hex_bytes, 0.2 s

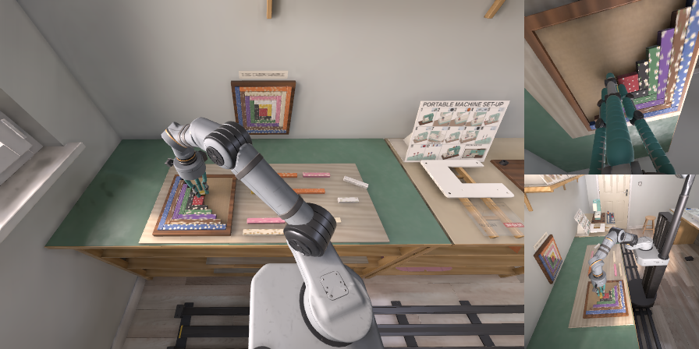R -262 669 457, 0 100 -1, 50 -1 -87, 26. Base. Head 0 50. Camera 1519, 0 77 64, 100 0 0

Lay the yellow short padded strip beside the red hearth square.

7BD819803800800800DB4800800800800800
